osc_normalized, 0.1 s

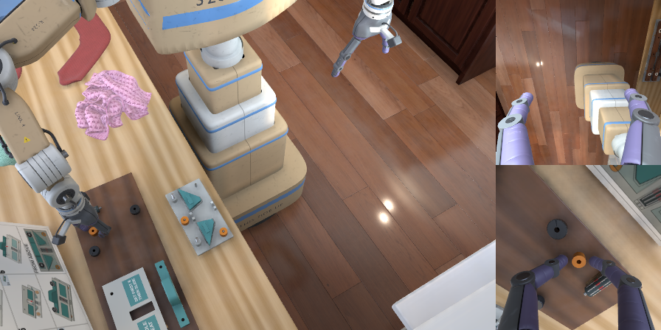R 328 -538 745, 0 0 -100, -76 -65 0, 30, tips 0 -23 146, 0 23 147. L 357 200 972, 0 0 -100, 0 -100 0, 126, tips 0 75 146, 0 -74 147. Base. Camera 885 -406 1778, -44 24 -86, 50 87 -1

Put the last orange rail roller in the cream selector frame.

[0.000, 0.000, 0.000, 0.000, 0.000, 0.000, 0.57, 0.000, 0.019, -0.002, 0.000, -0.016, -0.001, 0.000, 0.000, 0.000, 0.000, 0.000, 0.000, -1.00, 0.000, 0.000, 0.000, 0.000, 0.000, 0.000, 0.000, 0.000, 0.000]
